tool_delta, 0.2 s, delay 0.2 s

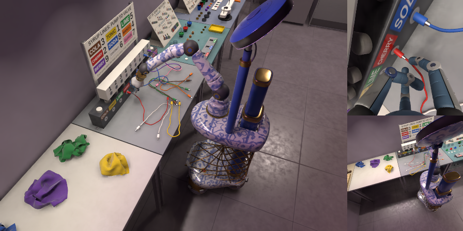R -306 1231 1364, -43 89 17, 83 46 -32, 26, tips 0 28 103, 15 9 146, -15 9 146. Base. Camera 2169, -1 74 67, 100 1 0

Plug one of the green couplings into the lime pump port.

R526537453500518535500t500500500i500500500m500500500
